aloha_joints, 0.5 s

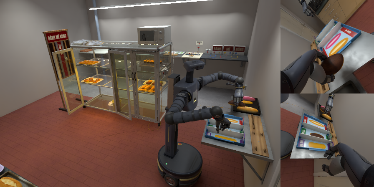R joints 93 84 -71 97 123 -88 -49, 432 -402 186, 0 0 -100, 38 93 0, 24, tips 15 27 124, 24 66 126, 7 66 125, -10 40 65, -21 39 59. L joints 96 65 -86 113 114 -65 -43, 464 199 126, 14 2 -99, -8 100 1, 50, tips 17 -14 125, 21 -79 126, 4 -79 126, -10 -40 66, -21 -39 60. Torso joints 646. Base. Camera 564 -1518 959, -53 73 -42, 82 57 -5
[1.683, 1.139, -1.496, 1.970, 1.994, -1.137, -0.748, 0.52, 0.017, -0.014, 0.125, 0.021, -0.079, 0.126, 0.004, -0.079, 0.126, -0.010, -0.040, 0.066, -0.021, -0.039, 0.060, 1.622, 1.468, -1.240, 1.688, 2.140, -1.540, -0.858, 0.25, 0.015, 0.027, 0.124, 0.024, 0.066, 0.126, 0.007, 0.066, 0.125, -0.010, 0.040, 0.065, -0.021, 0.039, 0.059, 0.646, 0.000, 0.000, 0.000]

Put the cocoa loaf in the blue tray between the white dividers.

[1.712, 0.913, -1.516, 2.115, 1.799, -1.001, -0.340, 0.47, 0.017, -0.017, 0.124, 0.021, -0.077, 0.126, 0.004, -0.077, 0.125, -0.010, -0.039, 0.066, -0.021, -0.039, 0.060, 1.622, 1.467, -1.239, 1.687, 2.140, -1.541, -0.858, 0.24, 0.015, 0.028, 0.124, 0.024, 0.066, 0.126, 0.007, 0.066, 0.125, -0.010, 0.040, 0.065, -0.021, 0.039, 0.059, 0.646, 0.000, 0.000, 0.000]
